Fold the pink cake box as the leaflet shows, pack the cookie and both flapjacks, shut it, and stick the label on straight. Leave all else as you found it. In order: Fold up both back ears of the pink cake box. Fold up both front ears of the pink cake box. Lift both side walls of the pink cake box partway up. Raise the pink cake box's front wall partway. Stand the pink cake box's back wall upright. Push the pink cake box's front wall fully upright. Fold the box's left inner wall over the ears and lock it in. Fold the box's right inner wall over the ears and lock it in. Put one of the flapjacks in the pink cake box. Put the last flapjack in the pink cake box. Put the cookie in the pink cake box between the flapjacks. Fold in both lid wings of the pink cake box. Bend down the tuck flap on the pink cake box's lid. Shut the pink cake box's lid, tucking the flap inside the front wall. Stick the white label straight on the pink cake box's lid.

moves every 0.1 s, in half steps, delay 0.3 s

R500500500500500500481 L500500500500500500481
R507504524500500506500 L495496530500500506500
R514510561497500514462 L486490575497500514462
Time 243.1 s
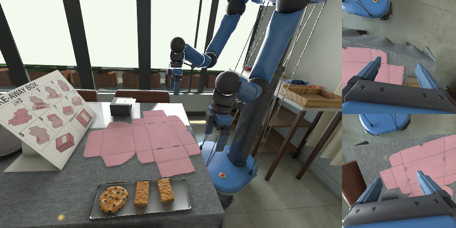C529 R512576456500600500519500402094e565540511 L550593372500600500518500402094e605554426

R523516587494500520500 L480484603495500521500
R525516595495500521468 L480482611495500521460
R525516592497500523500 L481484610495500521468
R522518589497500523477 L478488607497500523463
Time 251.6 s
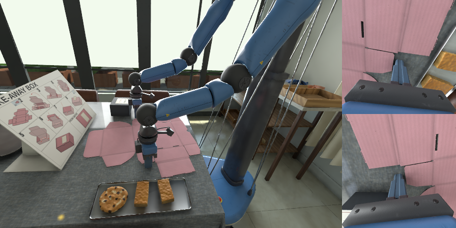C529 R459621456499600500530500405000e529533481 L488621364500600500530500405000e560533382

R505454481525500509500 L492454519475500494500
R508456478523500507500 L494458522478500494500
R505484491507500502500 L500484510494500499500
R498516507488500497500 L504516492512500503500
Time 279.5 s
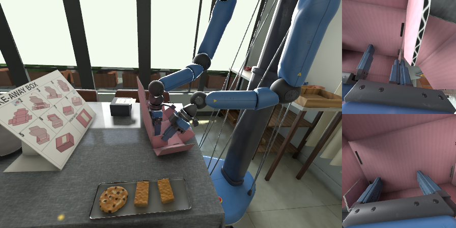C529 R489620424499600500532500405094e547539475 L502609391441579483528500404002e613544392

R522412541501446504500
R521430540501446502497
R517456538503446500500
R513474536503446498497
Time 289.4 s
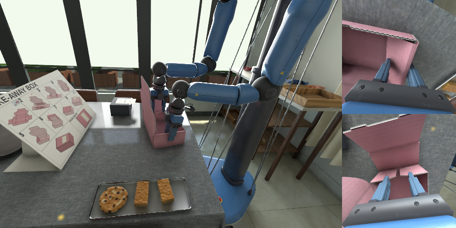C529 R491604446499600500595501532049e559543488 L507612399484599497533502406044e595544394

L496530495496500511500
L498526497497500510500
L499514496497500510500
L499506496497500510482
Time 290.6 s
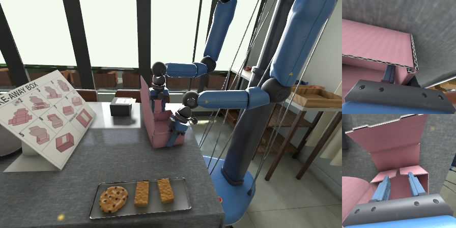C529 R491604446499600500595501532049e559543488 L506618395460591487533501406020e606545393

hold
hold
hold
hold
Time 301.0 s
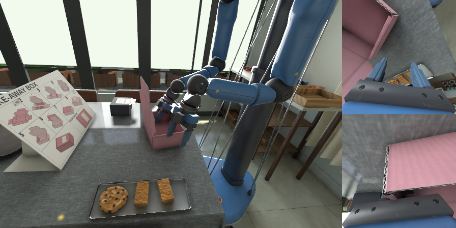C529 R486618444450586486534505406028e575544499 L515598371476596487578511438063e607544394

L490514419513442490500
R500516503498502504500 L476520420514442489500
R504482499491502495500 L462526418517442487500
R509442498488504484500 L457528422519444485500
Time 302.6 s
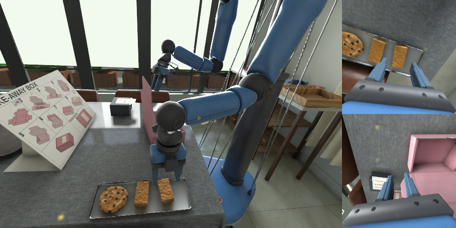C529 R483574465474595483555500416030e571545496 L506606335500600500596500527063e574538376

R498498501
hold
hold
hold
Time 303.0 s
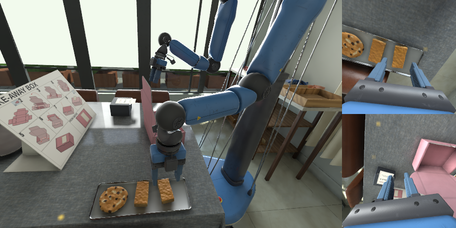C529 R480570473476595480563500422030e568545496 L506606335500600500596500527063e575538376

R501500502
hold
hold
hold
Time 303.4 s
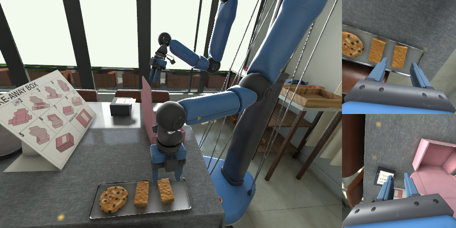C529 R481570473476595481563500422030e568545496 L506606335500600500596500527063e575538376

L502530499
L502560496
L500558497
L499540498500500500474
L500522500
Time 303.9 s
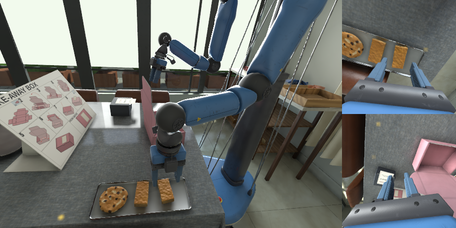C529 R481570473476595481562500422030e568545496 L507611335500600500596500527063e573538375

hold
hold
hold
L500500500
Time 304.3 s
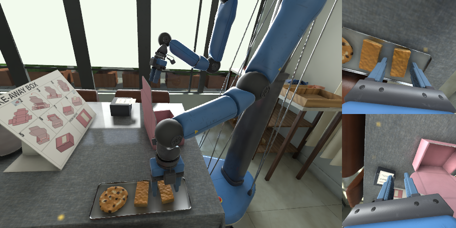C529 R481570473476595481562500422030e568545496 L506618334500600500596500527060e572537374

hold
hold
hold
L502458503
L506420511500504503500
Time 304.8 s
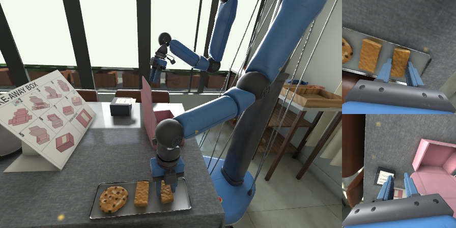C529 R481570473476595481562500422030e568545496 L507618334500600500596500527039e572537374

L519418541496518508500
L536434576493532511500
L542450604491544512500
L535464617493550513500
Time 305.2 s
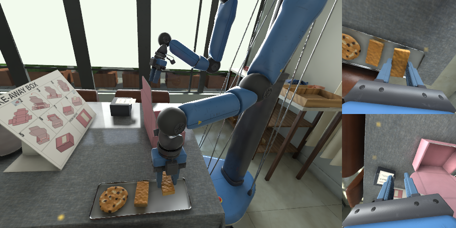C529 R480570472476595481562500422030e568545496 L508606338497600499598503521039e579540379

L517480613495550509500
L495494605495546504500
L483500602497544500500
L479500600499544498500
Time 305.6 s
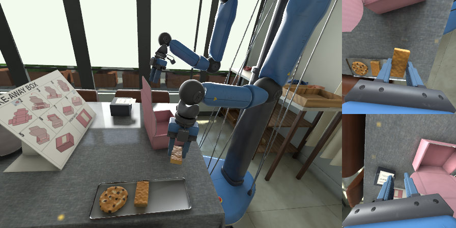C529 R481570473476595481562500422030e568545496 L515597362487599495598512486039e598544391

L477500601500544497500
L475500605499544496500
L472500608498546497500
L468500608499548496500
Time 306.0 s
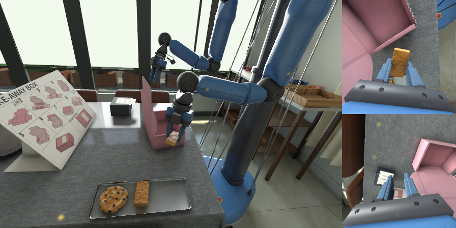C529 R480570473476595481562500422030e568545496 L511597384487599497588510454039e598544393

L462500611499548493500
L457502611499548493500
R500500500 L451502614500550490500
L449500610499548488500
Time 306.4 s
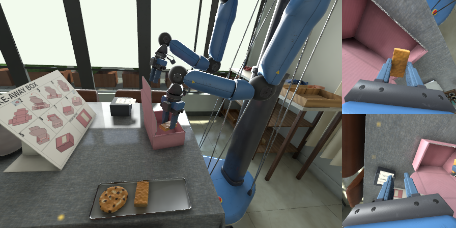C529 R481570473476595481562500422030e568545496 L504597407491600499567506426039e588543395

L459498587500538490500
L471498558499526493500
L485498529
hold
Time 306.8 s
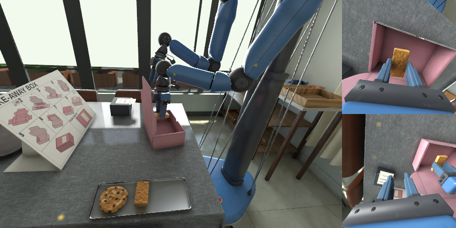C529 R481570473476595481562500422030e568545496 L494598430498600500539500408039e570538404

hold
hold
L500548500
L498592501500502500507
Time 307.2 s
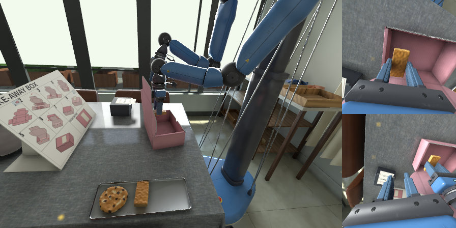C529 R481570473476595481562500422030e568545496 L492598433500600500534500406039e567536406

L500592500
L500570500
L500540500
L502514499
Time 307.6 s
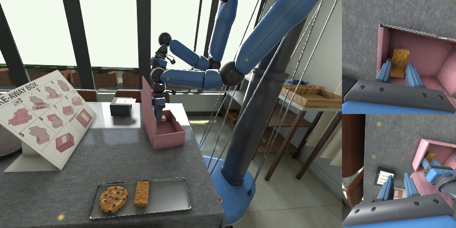C529 R481570473476595481562500422030e568545496 L492613433500600500533499406039e565535407

hold
hold
hold
hold
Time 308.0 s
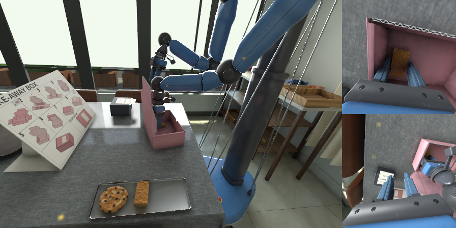C529 R481570473476595481562500422030e568545496 L492618433500600500533500406046e563534408

hold
hold
L500456500
L500412500500500500503
L501396502
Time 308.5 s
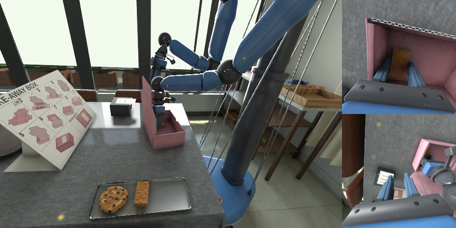C529 R481570473476595481562500422030e568545496 L492618433500600500533500406046e563534408

L505404494500496500506
L525442450501484502500
L545482405501474504500
L554500387499468506500
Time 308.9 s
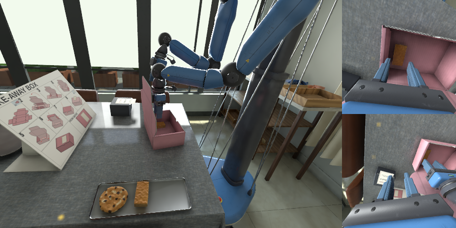C529 R481570473476595481562500422030e568545496 L492598433499600500535500406052e568536406

L550502385499466506505
L544502390499466506500
L538502395500466503500
L533504399500466503500
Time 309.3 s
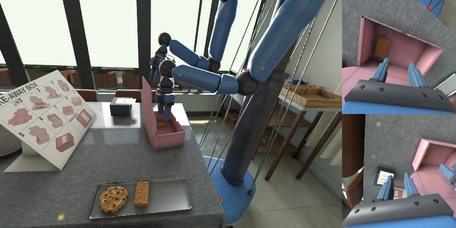C529 R481570473476595481563500422030e568545496 L502596410495600500555503416057e584542397

L528504402500468503505
L525504405500468503500
L523504406498466501500
L521504413500468500500
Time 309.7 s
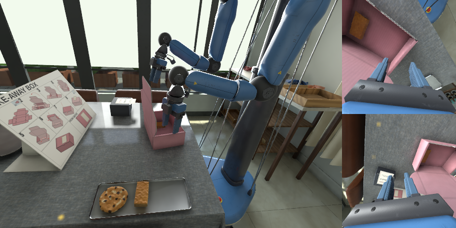C529 R481570473476595480562500422030e568545496 L510596388492600499574505432062e594544393

L518506418500468500500
L514506421500468500500
L509506423500470500500
L490508425500470500500
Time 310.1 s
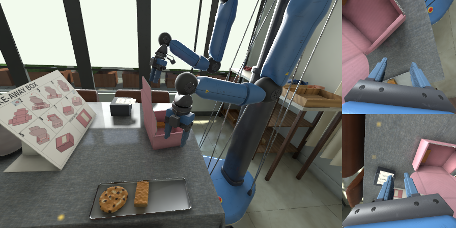C529 R481570473476595481562500422030e568545496 L514597369492600498588506453062e596544391

L469512423500468497500
L447516425502468496500
L430520425504470495500
L422520432502472493500
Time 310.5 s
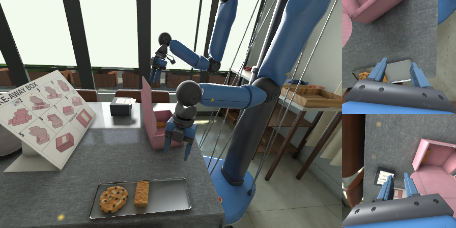C529 R481570473476595481562500422030e568545496 L512599352493600497597506475062e589543386

L420518438502472493500
L430514448502476496500
L446508463502484499500
L468504482502490499500
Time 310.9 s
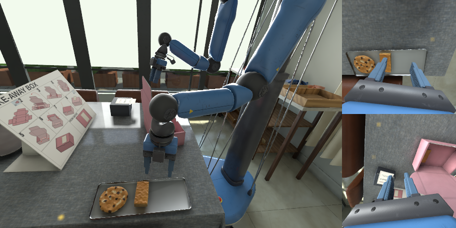C529 R481570473476595481562500422030e568545496 L496604337499600499600501498062e566535374

L488500494
L497500500498500501500
hold
hold
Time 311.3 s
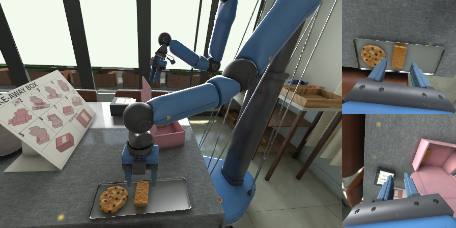C529 R481570473476595481562500422030e568545496 L488606331501600501600499506062e556527367

L502518499
L499548496
L499558496500498500500
L499548496500498500475
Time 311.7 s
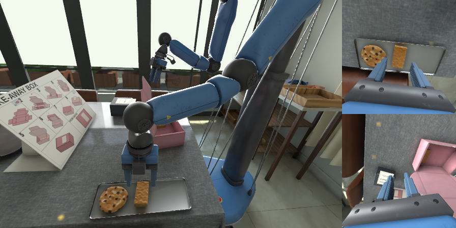C529 R481570473476595481562500422030e568545496 L488607331500600500600500506062e555527367

L499528498
L500510500
L501502502
hold
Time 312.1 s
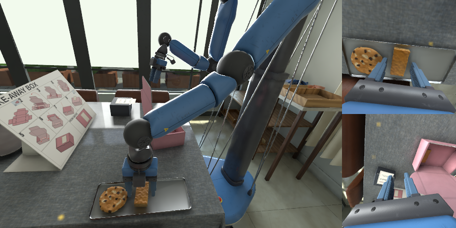C529 R481570473476595481562500422030e568545496 L488618330501600500600499507062e549520364

hold
hold
hold
L500500500500500500497
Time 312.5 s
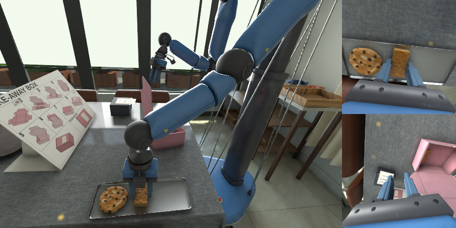C529 R481570473476595481562500422030e568545496 L488618331500600500600500507040e549520364

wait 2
L500470500
L500442500
L512438509498506501500
L530448522498514504500
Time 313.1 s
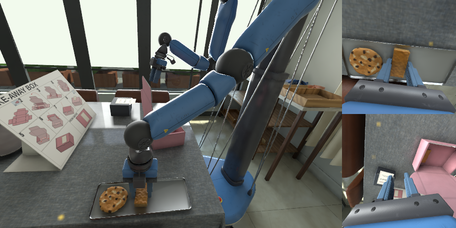C529 R481570473476595481562500422030e568545496 L487616330500600500600500507039e551522365

L549460538496522505500
L565468551495530506500
L573472562495536506500
L579476573493542508500
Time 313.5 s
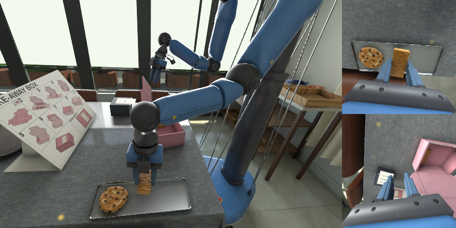C529 R481570473476595481562500422030e568545496 L493604335497600498600503497039e565534373

L578480581493548508500
L564484582494550505500
L542490581495548504500
L516496576497544502500
